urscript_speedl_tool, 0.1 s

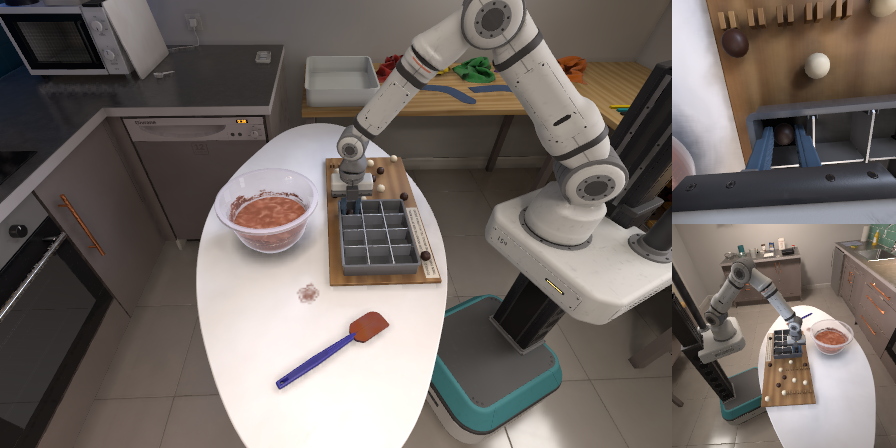R 46 647 737, 0 100 -1, 100 0 4, 26. Base. Camera 688, 0 69 73, 100 -1 0

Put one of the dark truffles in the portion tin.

speedl(in_tool([-0.001, 0.000, 0.006, 0.00, 0.00, 0.00]), a=5)
rq_move(184)
set_base([0.000, 0.000, 0.00])
